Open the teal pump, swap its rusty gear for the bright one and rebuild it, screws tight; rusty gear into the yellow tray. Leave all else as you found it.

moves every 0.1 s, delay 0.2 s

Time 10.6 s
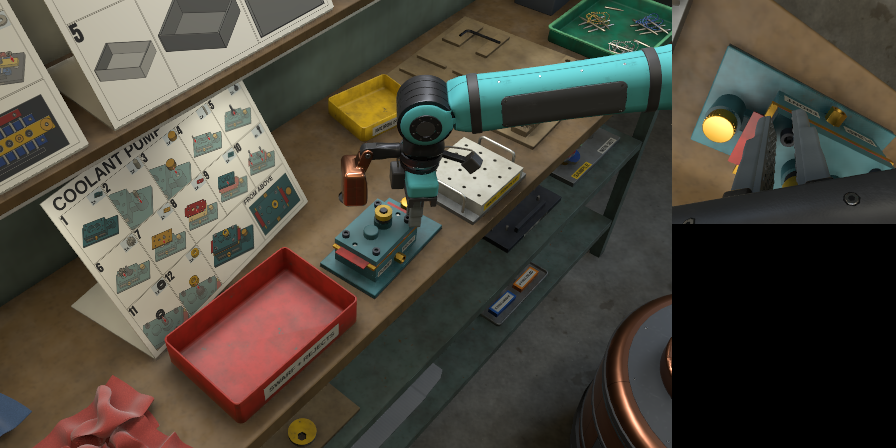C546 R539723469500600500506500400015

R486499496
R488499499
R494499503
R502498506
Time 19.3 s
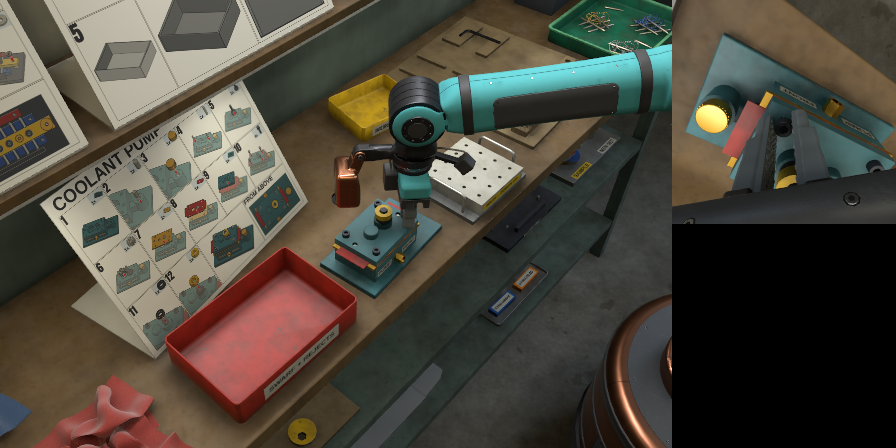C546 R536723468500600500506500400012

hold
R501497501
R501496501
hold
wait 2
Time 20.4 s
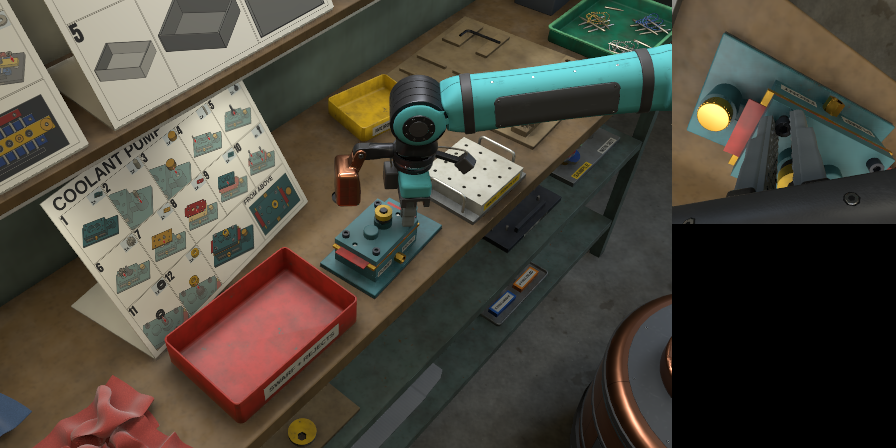C546 R536722468500600500506500400024

R501497500
R501490501500499500500
R500481501500497500500
R498474503500493500500
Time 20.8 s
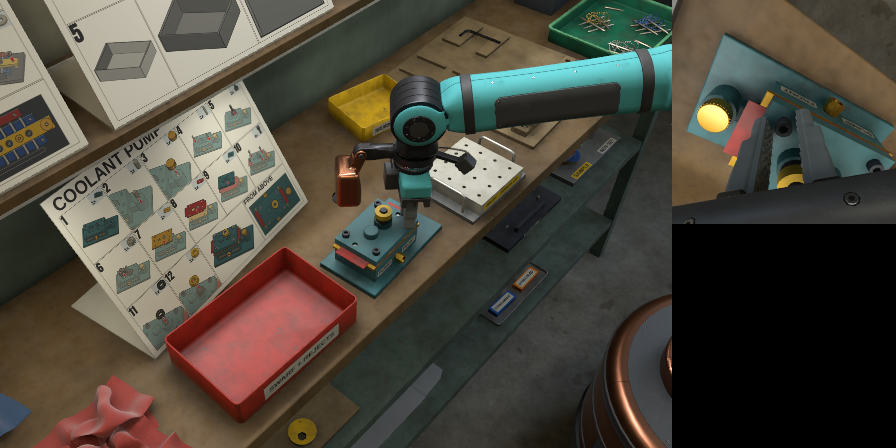C546 R536722468500600500506500400021

R494474506500489500500
R486481513500485500500
R479489519500482500500
R475497522500482500500
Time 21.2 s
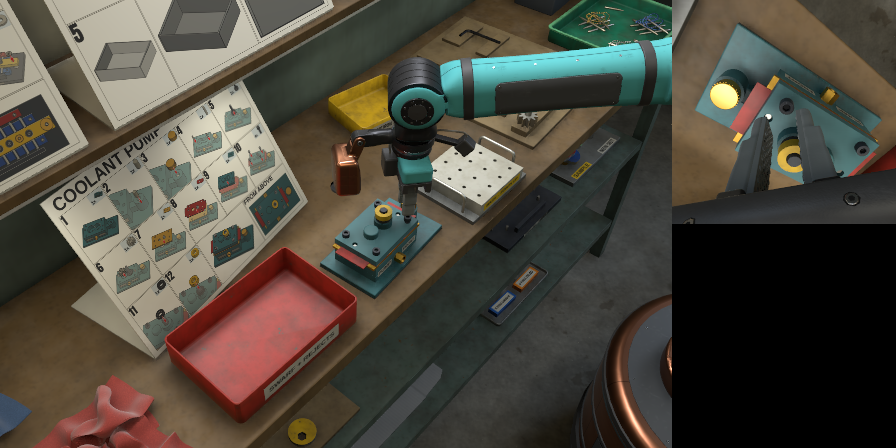C546 R533713470500600500518500402021

R476502520500483500500
R482510515500487500500
R489514510500491500500
R496512505
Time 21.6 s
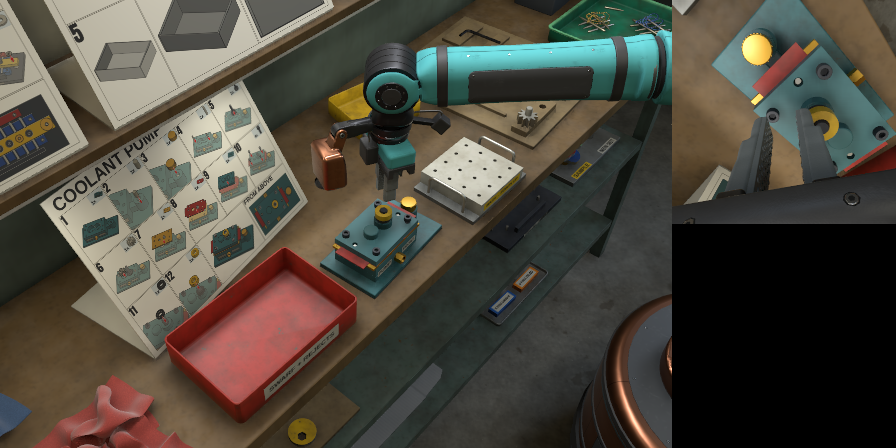C546 R525714477500600500538500408021

hold
hold
hold
R501504500
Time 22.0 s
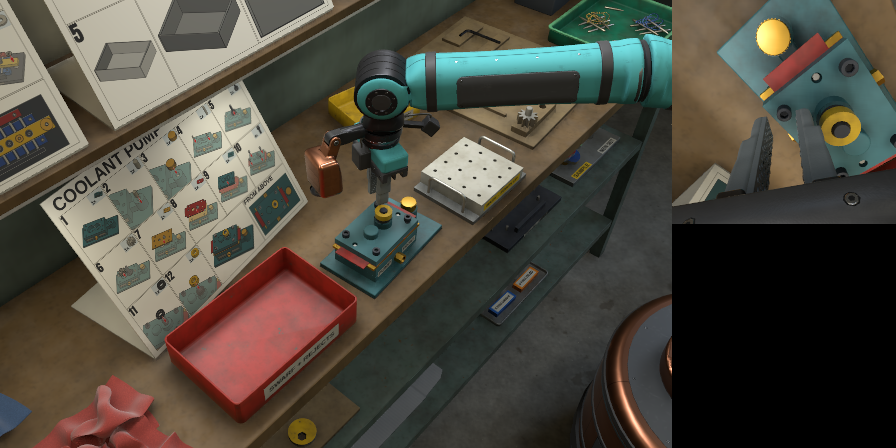C546 R523718478500600500542500409021

R501509501
R502512501
R502511501
R502507500
R501503500500500500479
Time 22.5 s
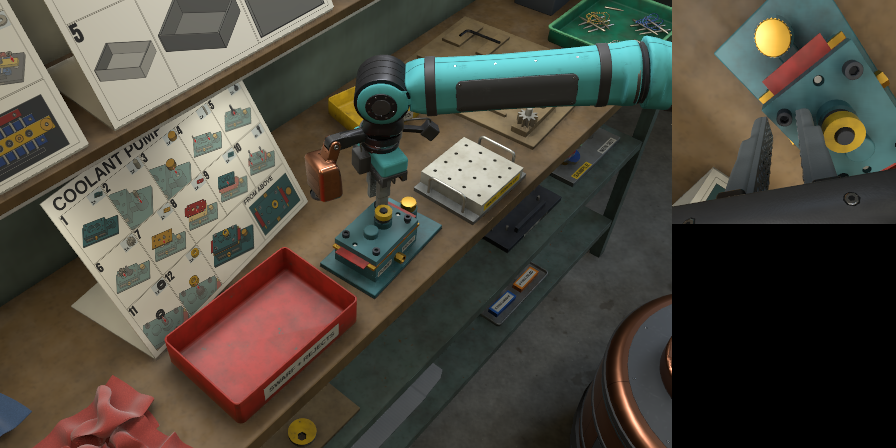C546 R523721479500600500542500409021

hold
hold
hold
R501498501500496501500
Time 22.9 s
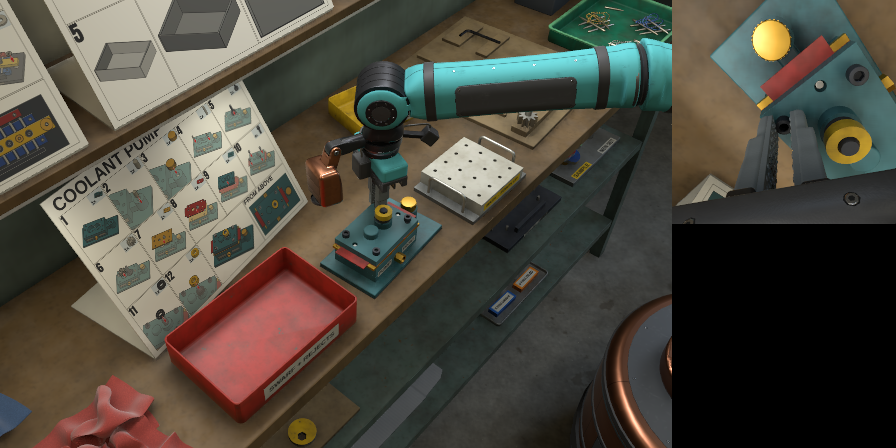C546 R523723478500600500542500409011

R501498501500477501500
R501498501500455500500
R501498500500439500500
R501498500500434500500
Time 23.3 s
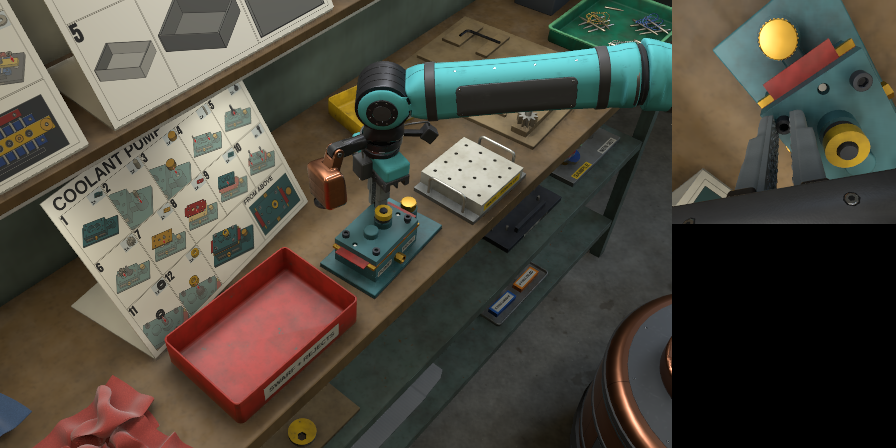C546 R523723478500600500563500422011

R501498500500433500500
R501498500500434500514
R501498501500450500504
R501499501500473500500
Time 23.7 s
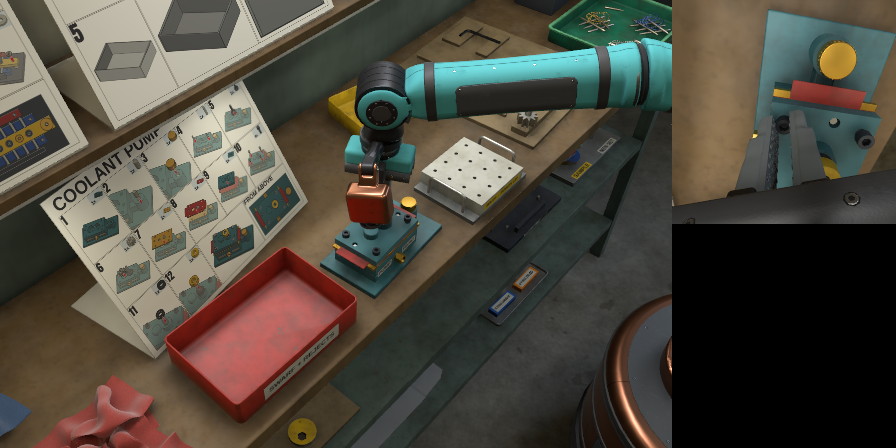C546 R523723478500600500600500493019

R503499501500491500500
R506499501
R507498497
R506498492
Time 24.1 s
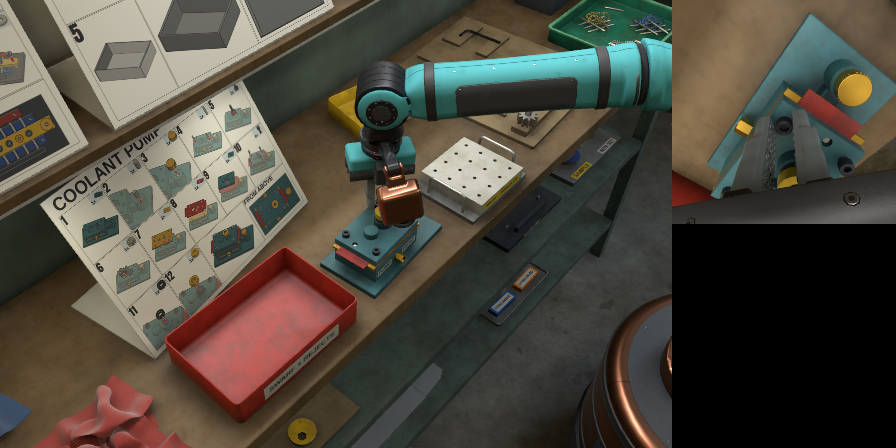C546 R524723478500600500598500518016

R504498490
R500498493
R496498500
R493498508
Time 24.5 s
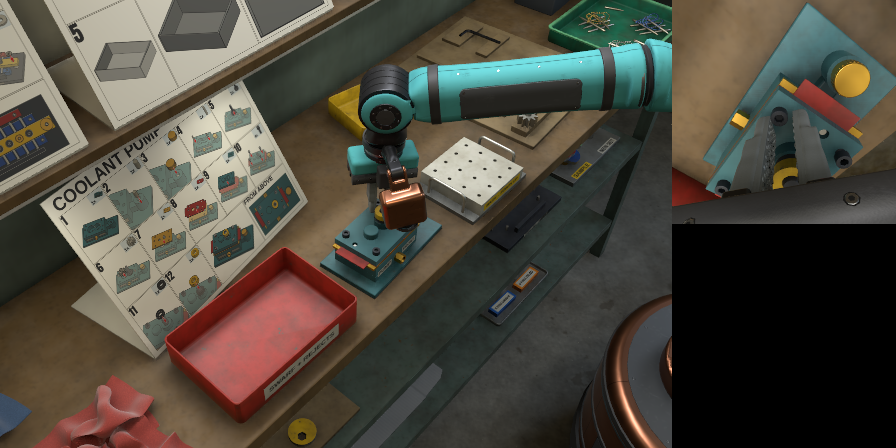C546 R524723476499600500598501518015

R494499514
R495499516
R498499513
R503499508
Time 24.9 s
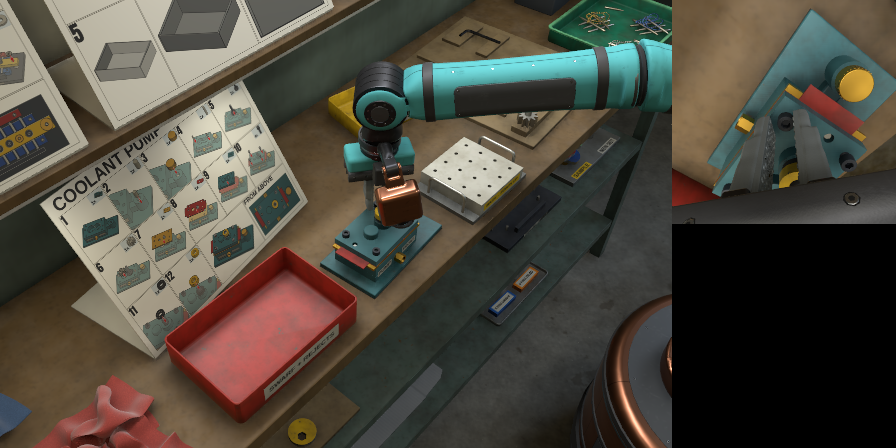C546 R523722479501600500598499517016

R506499500
R509499493
R508498487
R507498485
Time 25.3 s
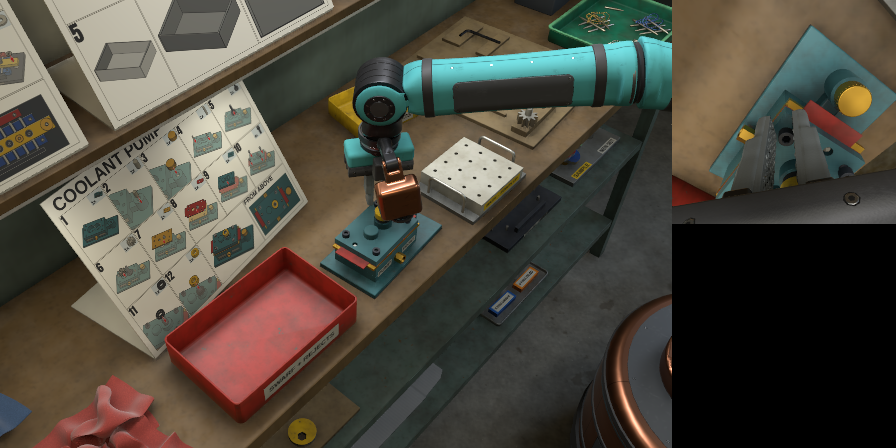C546 R523723481500600500598500517016

R504498488
R500498493
R496498500
R493499508
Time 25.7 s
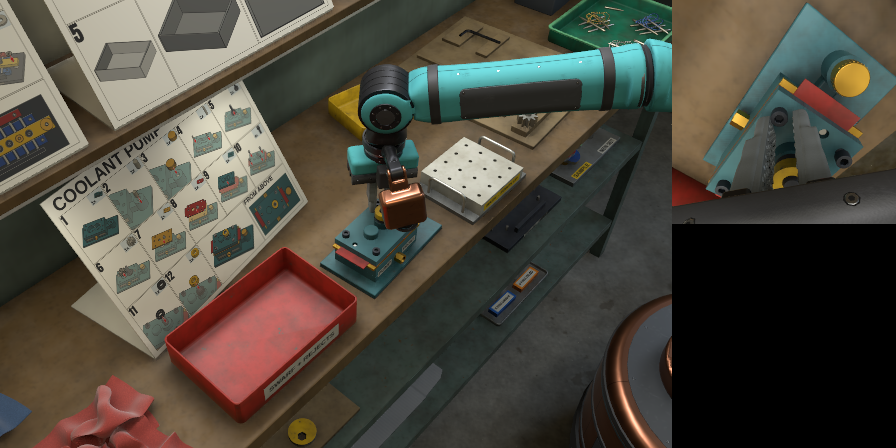C546 R524723476499600500598501517015

R494499514
R495499517
R498499513
R503499508
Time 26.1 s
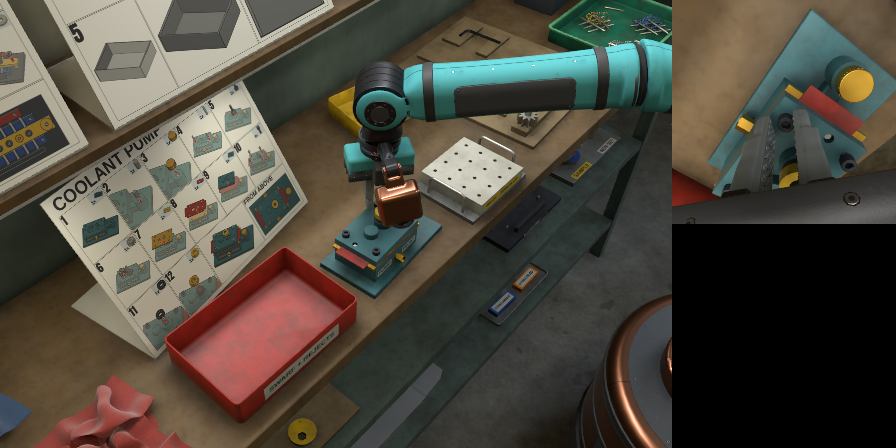C546 R523722479501600500598499517017

R506499499
R509499493
R508498487
R507498485
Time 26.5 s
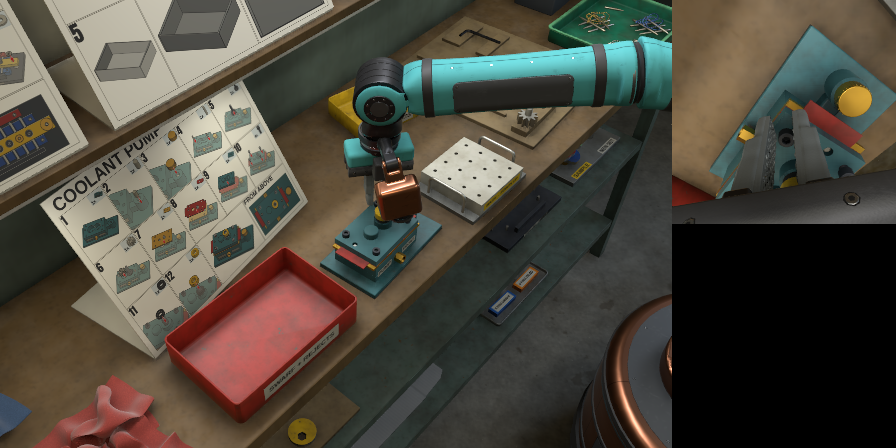C546 R524723480500600500598500517016

R504498487
R500498492
R496498501
R493498508
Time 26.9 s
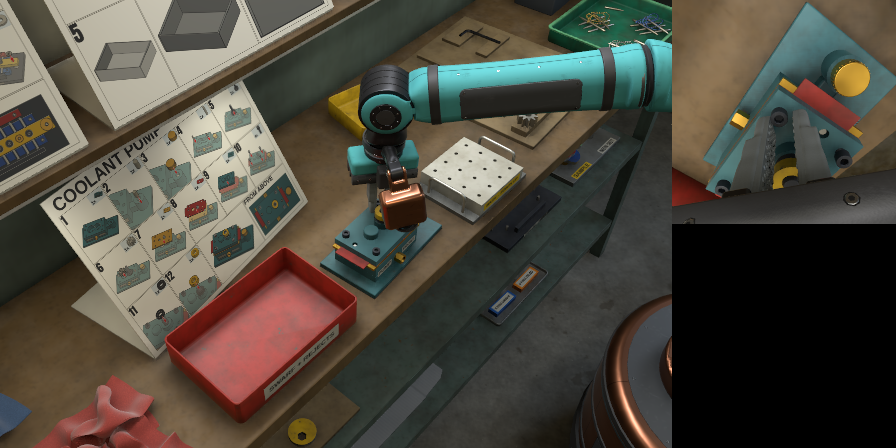C546 R524723476499600500598501517015

R494499514
R495499516
R498499514
R503499508
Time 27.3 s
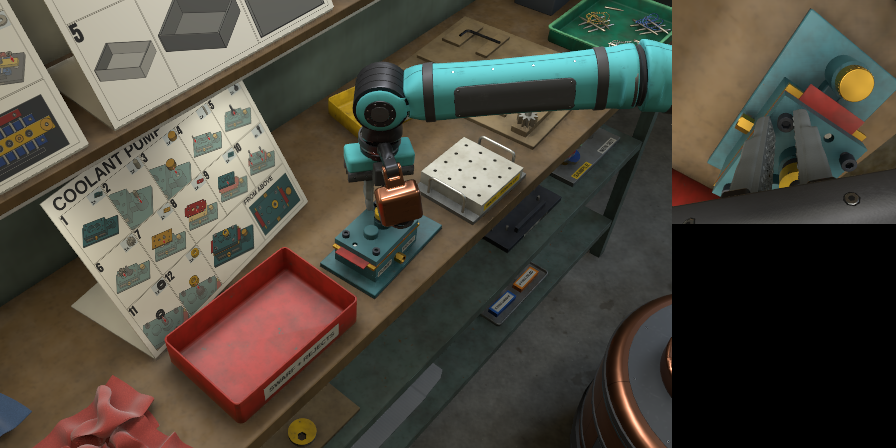C546 R523722479501600500599499517017

R506499500
R509499493
R508498487
R507498485
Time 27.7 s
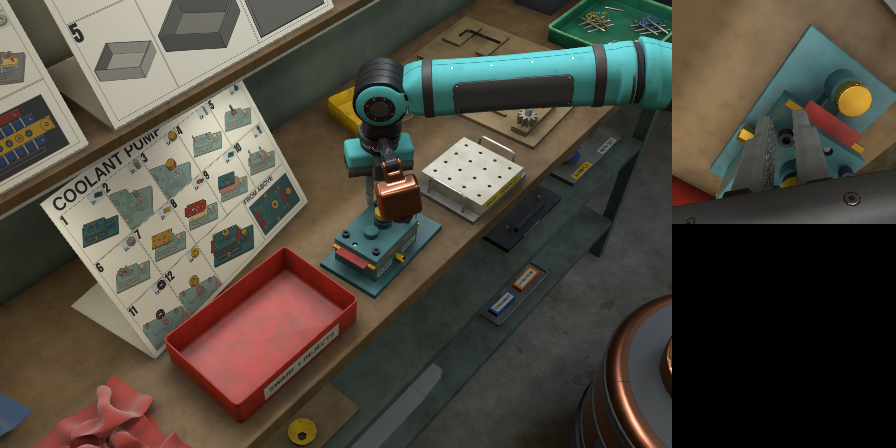C546 R524723480500600500598500517016

R504498487
R500498493
R496498501
R494498508
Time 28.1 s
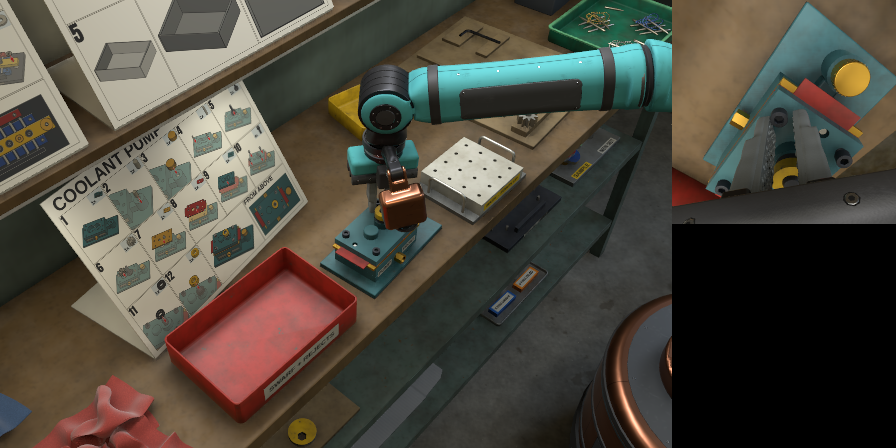C546 R524723476499600500598501517015

R494499514
R495499516
R498499514
R503499508
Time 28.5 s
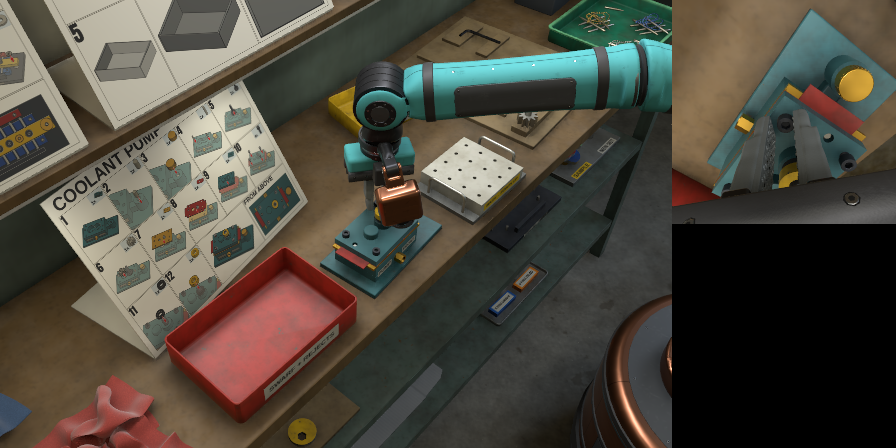C546 R523722479501600500598500517017

R506499500
R509499492
R508498487
R507498485
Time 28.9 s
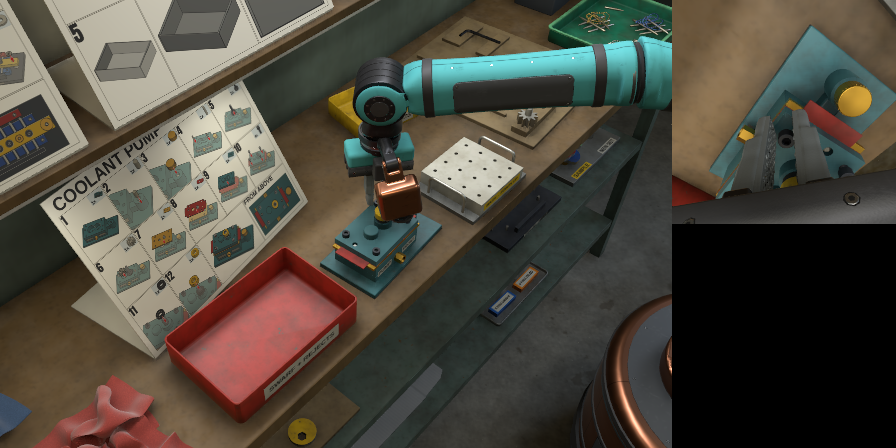C546 R524723480500600500599500517016

R504498488
R500498493
R496498501
R493498508
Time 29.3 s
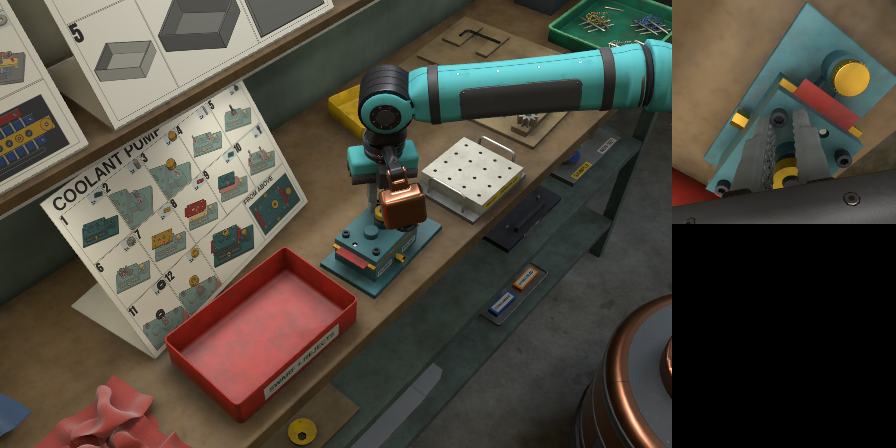C546 R524723476499600500598501517015

R494499514
R495499516
R498499513
R503500508
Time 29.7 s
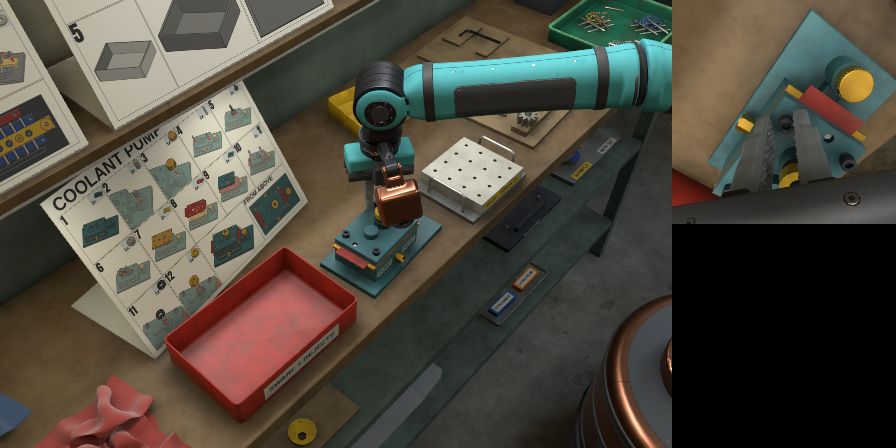C546 R523722479500600500599500517016

R506499500
R509499493
R508498491
hold
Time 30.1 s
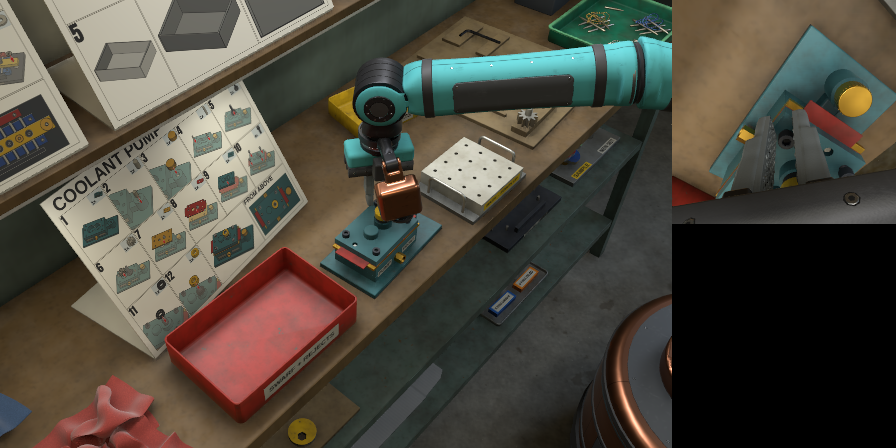C546 R524723480500600500598500517016

hold
hold
R505498495
R505498490
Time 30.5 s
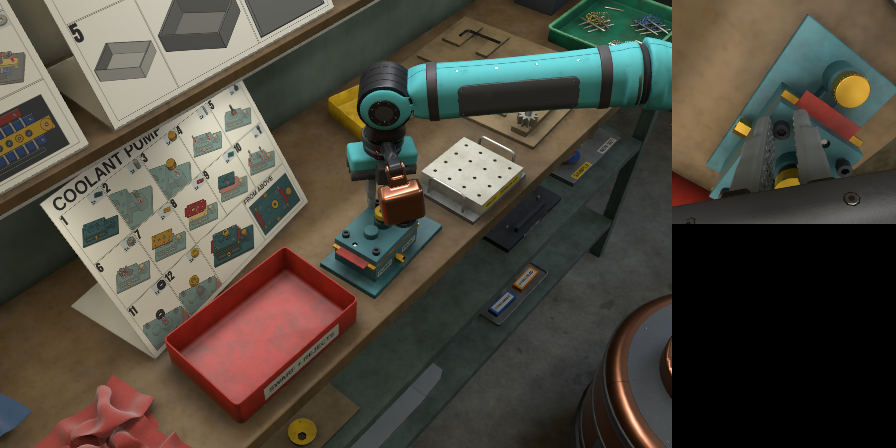C546 R524723479499600500598501517017

R502498489
R498498494
R495498503
R494499510
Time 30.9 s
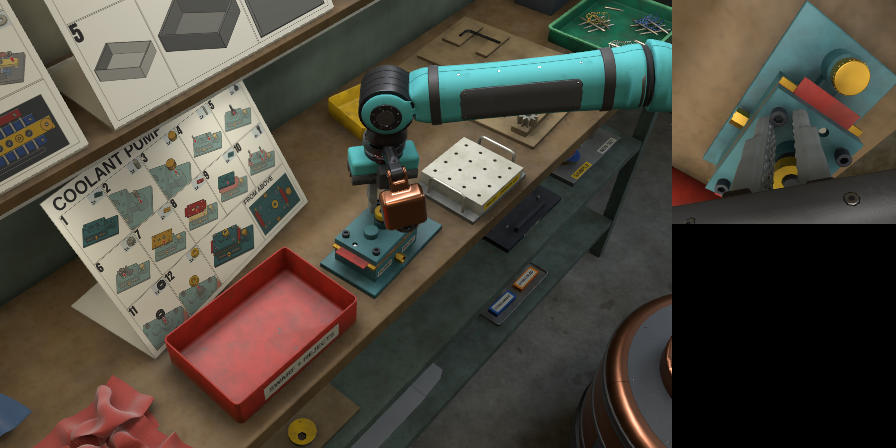C546 R524723476499600500598501517015

R495499515
R495499516
R500499512
R504499506
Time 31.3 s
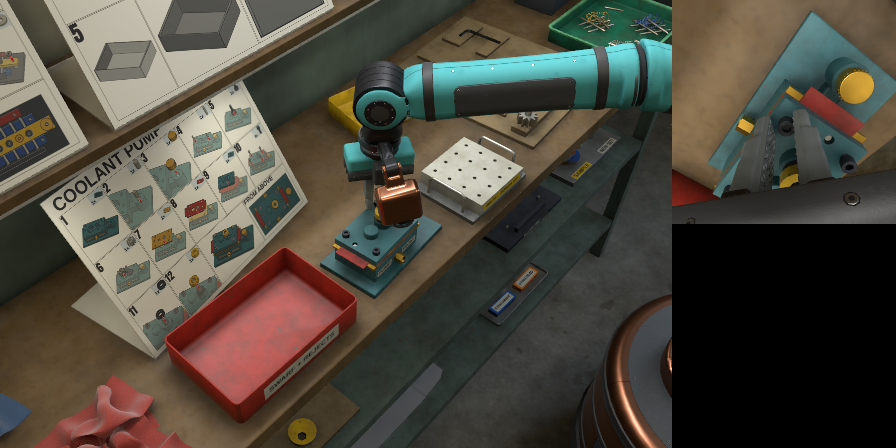C546 R523722480500600500599500517017

R507499498
R509498491
R508498486
R507498485
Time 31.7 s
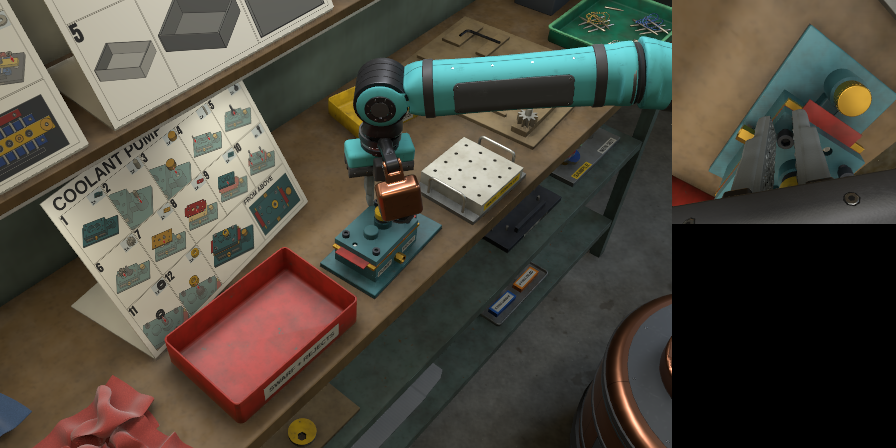C546 R524723480500600500598500517016

R503498489
R498498495
R494498504
R493498510
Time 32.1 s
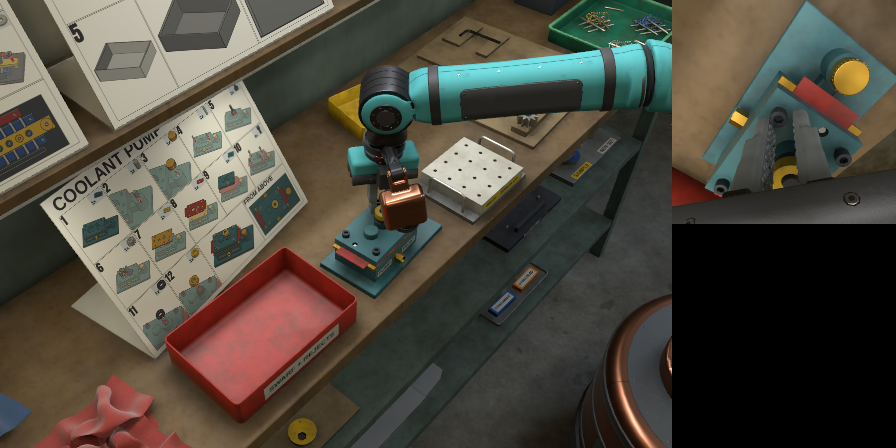C546 R524723476499600500598501517015

R495499515
R496499515
R500499511
R505499505
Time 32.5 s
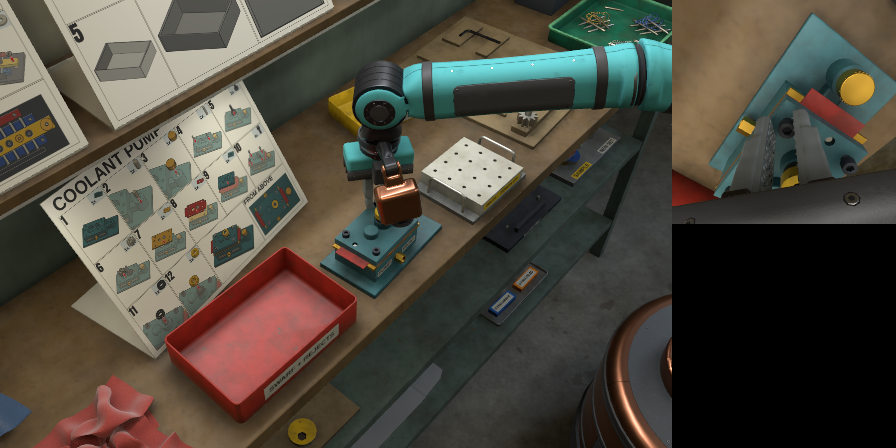C546 R523722480500600500599500517016

R508499497
R509498492
R504498491
R500498495
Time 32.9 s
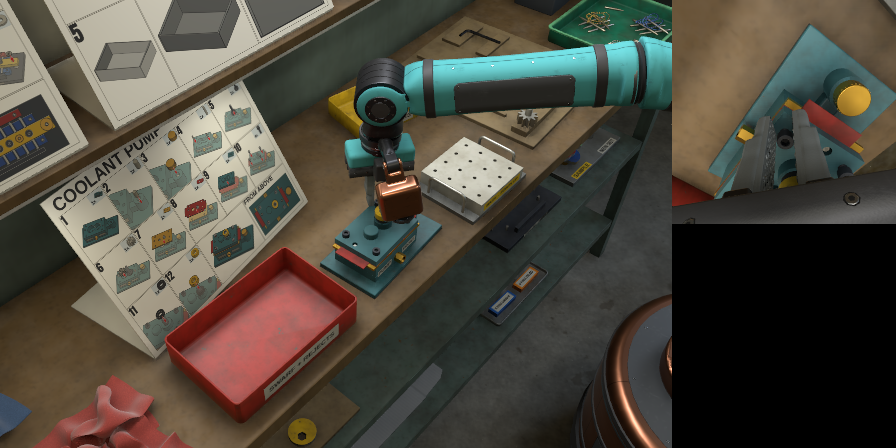C546 R524723480500600500598500517016

hold
R499498500
hold
R501498500500500500485
